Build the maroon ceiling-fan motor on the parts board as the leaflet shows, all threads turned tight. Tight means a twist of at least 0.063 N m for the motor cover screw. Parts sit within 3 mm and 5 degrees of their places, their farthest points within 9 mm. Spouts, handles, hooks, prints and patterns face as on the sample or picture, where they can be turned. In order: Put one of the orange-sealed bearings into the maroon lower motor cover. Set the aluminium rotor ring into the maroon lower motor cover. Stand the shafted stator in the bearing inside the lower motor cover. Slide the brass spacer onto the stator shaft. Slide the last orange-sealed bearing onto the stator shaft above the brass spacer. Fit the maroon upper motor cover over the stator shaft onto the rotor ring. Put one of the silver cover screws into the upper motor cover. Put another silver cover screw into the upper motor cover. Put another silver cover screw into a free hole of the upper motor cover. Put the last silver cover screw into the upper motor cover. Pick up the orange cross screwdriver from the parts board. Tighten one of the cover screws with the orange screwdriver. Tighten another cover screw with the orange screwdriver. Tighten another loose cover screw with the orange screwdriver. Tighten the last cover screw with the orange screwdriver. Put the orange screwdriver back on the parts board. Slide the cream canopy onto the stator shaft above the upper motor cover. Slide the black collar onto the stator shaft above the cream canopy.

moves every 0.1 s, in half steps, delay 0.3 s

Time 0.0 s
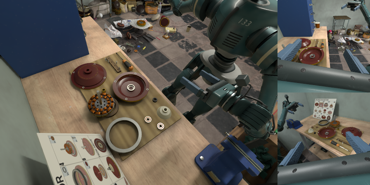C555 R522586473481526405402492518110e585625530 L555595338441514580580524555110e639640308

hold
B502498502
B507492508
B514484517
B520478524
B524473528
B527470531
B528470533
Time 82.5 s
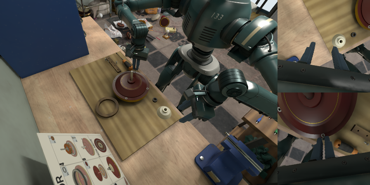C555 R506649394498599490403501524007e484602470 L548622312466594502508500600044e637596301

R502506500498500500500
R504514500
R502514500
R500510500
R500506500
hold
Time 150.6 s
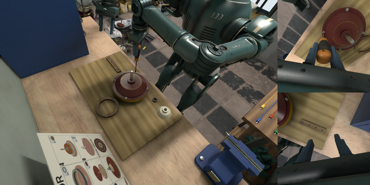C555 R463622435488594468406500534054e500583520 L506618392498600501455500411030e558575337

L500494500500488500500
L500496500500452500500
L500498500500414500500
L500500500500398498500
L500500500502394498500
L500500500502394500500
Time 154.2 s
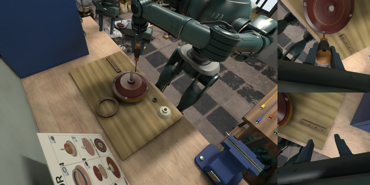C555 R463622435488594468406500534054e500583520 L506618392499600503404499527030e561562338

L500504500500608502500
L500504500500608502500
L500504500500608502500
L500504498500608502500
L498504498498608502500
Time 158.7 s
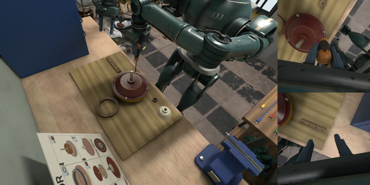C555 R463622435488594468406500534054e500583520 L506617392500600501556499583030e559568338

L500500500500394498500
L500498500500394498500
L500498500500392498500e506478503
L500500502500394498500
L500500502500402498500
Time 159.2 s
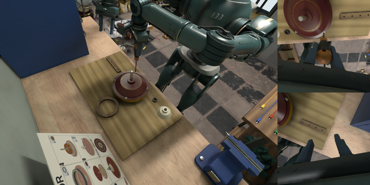C555 R463622435488594468406500534054e500583520 L506617392500600502458498591030e560565338

L500500500500440500500
L500500500500480500500
L500500500500496500500
hold
hold
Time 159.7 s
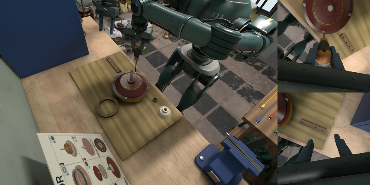C555 R463622435488594468406500535054e500583520 L506617392499600503404498526030e561560339

L502504500
L502510500500508500500
L502508500500546500500
L500502500500586502500
L500502500500604502500
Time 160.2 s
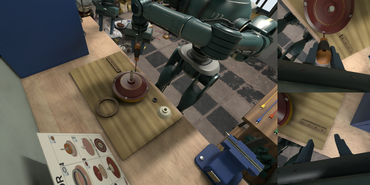C555 R463622435488594468406500534054e500583520 L506618392499600503403498525030e562560339

L500502500500608500500
L500502500498608502500
L502502500500608502500
L500502498500608500500
L500502498500606500500
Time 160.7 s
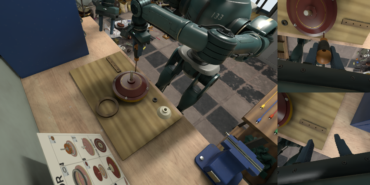C555 R463622435488594468406500534054e500583520 L506618392500600502455498589030e560564338

L500502500498606502500
L500502500498608502500
L500502498498608502500
L500502498500602500500
L500500500500476500500
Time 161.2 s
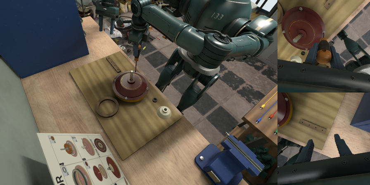C555 R463622435488594468406500534054e500583520 L506618392500600501553500585030e560568338

hold
hold
L500500500500498500500
hold
L500500500500502500500
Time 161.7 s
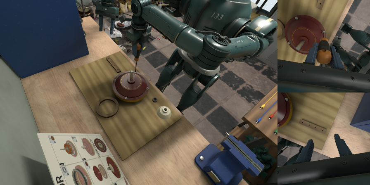C555 R463622435488594468406500534054e500583520 L506618392499600500569500572030e559569338

L500500500500514500500
L500502500500524500500
L500502500500526500500
L500502500500524500500
L500502500500522500500
L500502500500520500500
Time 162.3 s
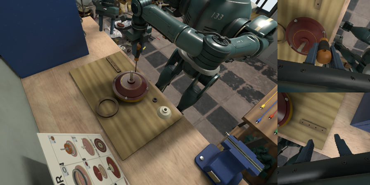C555 R463622435488594468406500534054e500583520 L506618392499600500578500563030e559569338

L500500500500496500500
hold
hold
hold
hold
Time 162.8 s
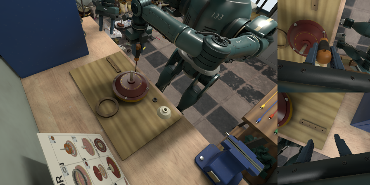C555 R463622435488594468406500534054e500583520 L506618392499600500583500556030e559569338

L500492500500494500500
L498482500500484500500
L494480501500450498500
L488484501500412498500
L476486500500398498500
L466486499500394498500
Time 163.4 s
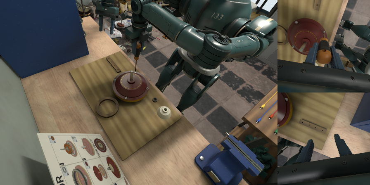C555 R463622435488594468406500534054e500583520 L506616392500600500576500565030e559568338

L458488494500394500500
L455490490500394500500
L453494483500394498500
L452496477498394498500
L452498473498394500500
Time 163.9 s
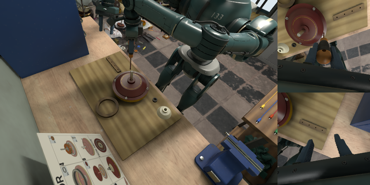C555 R463622435488594468406500535054e500583520 L497612391500600501487499599030e557564344

L457500470500396500500
L461504468500396500500
L465506466498394498500
L473508469498394498500
L479510470498394500500
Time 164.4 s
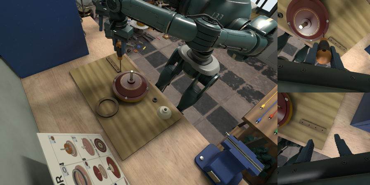C555 R463622435488594468406500534054e500583520 L485611384500600502409499541030e554564352

L486512477498394500500
L491512485500400500500
L497508494500428500500
L500504498498458500500
L500502502498482500500
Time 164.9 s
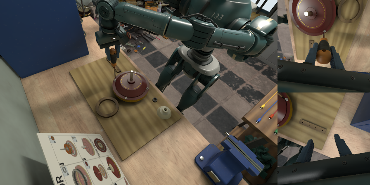C555 R463622435488594468406500534054e500583520 L479614376499600501417500444030e552566357

L500500502500496500500
hold
hold
L500504502
L500508502
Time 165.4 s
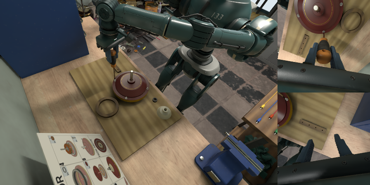C555 R463622435488594468406500534054e500583520 L478615376499600501436500423030e552566357

L500510500
L500510500500506500500
L500508500502542500500
L500506502502584500500
L500504502502602500500
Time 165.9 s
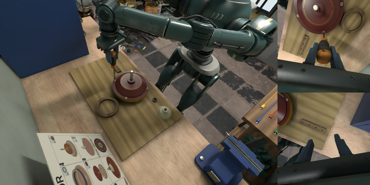C555 R463622435488594468406500534054e500583520 L478617376499600500435500424030e552567357

L500504502502604500500
L500504502502604500500
L500504502502604500500
L500504502502604498500
L500504502502604498500
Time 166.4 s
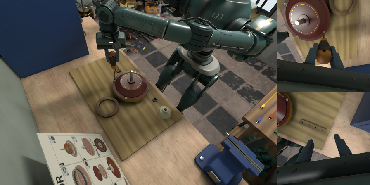C555 R463622435488594468406500534054e500583520 L478617376500600501400500494030e551568357

L500504502502604500500
L502504500502604500500
L500504500502604500500
L500504500502604498500
L500504500502604498500
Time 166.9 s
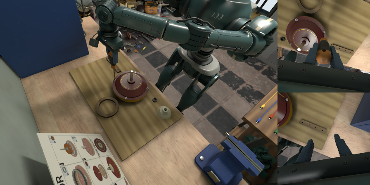C555 R463622435488594468406500534054e500583520 L478617376501600500440500580030e551570359

L500504500502604500500
L502504500502606500500
L500504500502604500500
L500504500502604498500
L500504502500604500500
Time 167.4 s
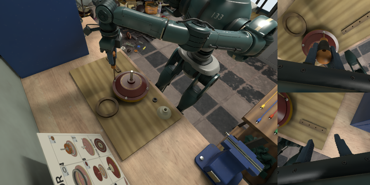C555 R463622435488594468406500534054e500583520 L478617376501600499535500594030e550570359

L500504502500604500500
L500504500502604498500
L498504500502604498500
L500504500502604500500
L500504500502604500500
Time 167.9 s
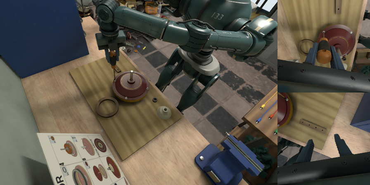C555 R463622435488594468406500534054e500583520 L478617376500600498597500522030e551571358

L500504500502604500500
L500504500502604500500
L498504500502604500500
L498504500502604500500
L500502502500596500500
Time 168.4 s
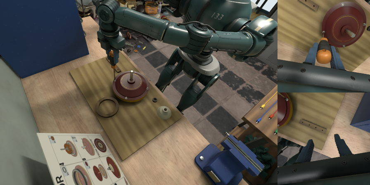C555 R463622435488594468406500534054e500583520 L478617376499600499572500431030e551571357

L500498502500556500500
L498492500500506500500
L500492500500454500500
L500496500500414500500
L500498500500396500500
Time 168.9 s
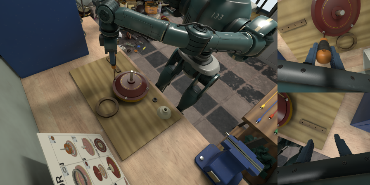C555 R463623435488594468406500534054e500583520 L478617376499600499508500400030e551571356

L500500500500394500500
L500500500498394500500
L500500500498394500500
L500500500500394500500
L500500498500394500500
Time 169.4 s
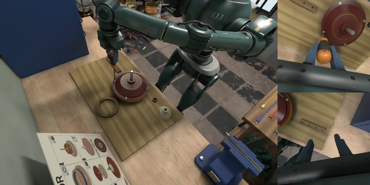C555 R463622435488594468406500534054e500583520 L478616376499600499580500440030e551571357

L500498498498394500500
L500498500498394500500
L502500502500394500500
L502500500500394500500
L500500500498392500500
